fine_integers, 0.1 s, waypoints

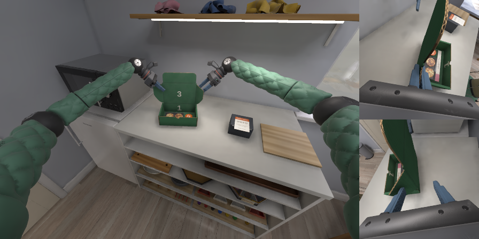R 953 -145 179, -1 70 -71, 100 2 0, 71. L 945 106 178, 0 -71 -71, -100 -1 0, 3. Base. Head 0 38. Camera 153 -1 560, 78 0 -62, 0 -100 0
95255,-14465,17934,-17436,-17769,-7158,7087,94539,10610,17814,17671,-17538,7265,294,0,0,0,-2,6625

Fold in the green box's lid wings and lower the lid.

94699,-11704,17961,-17459,-17747,-7272,7091,94586,10453,17775,17678,-17527,7297,31,-8,-3,-2,-12,6654
